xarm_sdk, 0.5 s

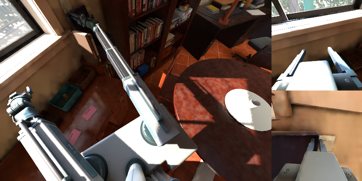R 1121 -93 503, 85 51 14, -11 -8 99, 16. L 640 391 374, 86 32 -41, 35 -94 0, 80. Camera 20 -35 917, 43 -27 -86, -53 -85 0
right.set_servo_cartesian([1121.1, -92.9, 503.1, 82.1, -0.3, 121.3])
right.set_gripper_position(172)
left.set_servo_cartesian([640.3, 390.6, 374.1, -179.8, -65.9, 20.1])
left.set_gripper_position(850)

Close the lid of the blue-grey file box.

right.set_servo_cartesian([1120.8, -93.0, 503.5, 81.8, -0.1, 121.3])
right.set_gripper_position(81)
left.set_servo_cartesian([640.1, 390.6, 374.3, -179.8, -66.0, 20.0])
